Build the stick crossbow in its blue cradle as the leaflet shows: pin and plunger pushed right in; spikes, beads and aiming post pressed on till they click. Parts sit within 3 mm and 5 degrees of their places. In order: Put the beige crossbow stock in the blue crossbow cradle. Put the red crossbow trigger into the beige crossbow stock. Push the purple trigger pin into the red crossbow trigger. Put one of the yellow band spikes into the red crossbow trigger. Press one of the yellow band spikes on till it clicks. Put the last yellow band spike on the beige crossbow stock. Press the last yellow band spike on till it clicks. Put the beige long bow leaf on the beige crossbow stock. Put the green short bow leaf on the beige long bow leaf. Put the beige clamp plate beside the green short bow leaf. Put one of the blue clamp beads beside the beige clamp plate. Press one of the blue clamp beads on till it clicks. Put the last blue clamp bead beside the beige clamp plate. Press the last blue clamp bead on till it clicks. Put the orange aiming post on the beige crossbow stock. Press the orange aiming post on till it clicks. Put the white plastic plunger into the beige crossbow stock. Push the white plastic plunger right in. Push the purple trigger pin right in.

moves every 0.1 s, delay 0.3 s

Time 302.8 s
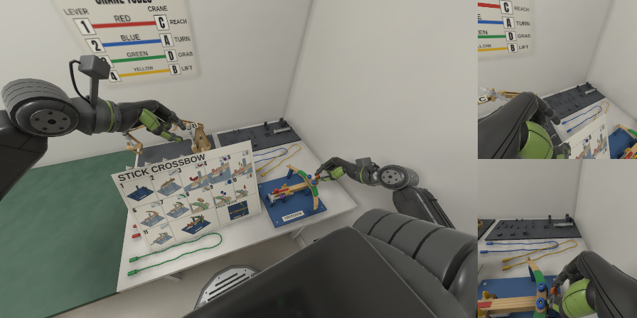C548 R577626338444583503508501600001t515536624i517558626m507545563r490543556l478542551e608599238 L461564331566575506508500400019t515477624i515429626m506457574r490460566l479461560e383564255 E476549

R499502499t503510498
R500503499
R500504499
R499504499
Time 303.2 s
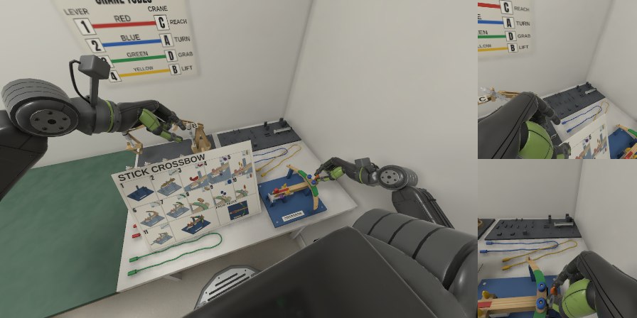C548 R577626338444583504508501600001t516536624i517558626m507545563r490543556l478542551e608599238 L461564331566575506508500400019t515477624i515429626m506457574r490460566l479461560e383564255 E476549

R499502499t500507497i500492497
Rt499505498i500495498m500499502r500500501l501499501
Rt499504498m500499503r500499502l501499502
Rm500499504r500499503l501499503
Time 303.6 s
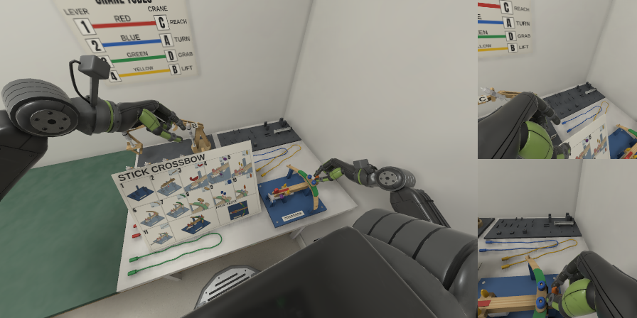C548 R577628338444583503508501600000t517536625i517558626m507545563r490543556l478542551e607600238 L461564331566575506508500400019t515477624i515429626m506457574r490460566l479461560e383564255 E476549

hold
R499498499
hold
hold
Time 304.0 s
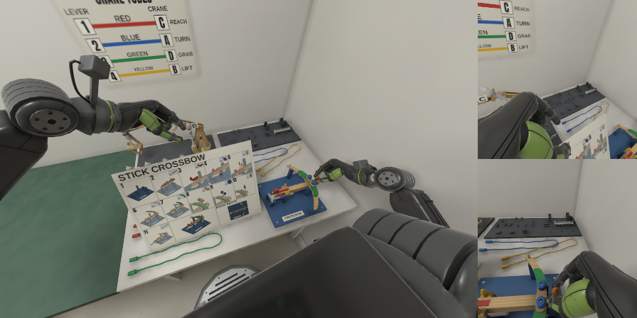C548 R577628338444583503508501600000t517535624i516558625m507544566r490542559l478541553e607600238 L461564331566575506508500400019t515477624i515429626m506457574r490460566l479461560e383564255 E476549

R499499498t499505499m500500501r500499501
R499500498
R499500499
hold
